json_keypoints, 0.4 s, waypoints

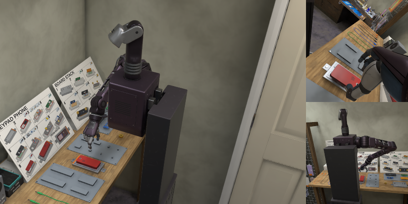R 263 -100 980, -9 0 -100, -1 100 0, 40, tips 13 3 98, 12 76 99, 5 37 62, -8 34 56, -18 33 50. Base. Camera -373 1086 2077, 25 -81 -53, -93 -34 9
{"arm": {"points": [273.3, -100.2, 1099.4, 263.2, -130.0, 979.8, 262.8, -69.6, 980.0], "thumb": [12.7, 3.4, 97.7], "index": [12.3, 76.1, 98.6], "middle": [5.4, 36.6, 62.2], "ring": [-8.5, 33.9, 55.6], "little": [-17.9, 33.0, 50.4]}, "base": [0.0, 0.0, 0.000]}

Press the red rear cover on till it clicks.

{"done": true}
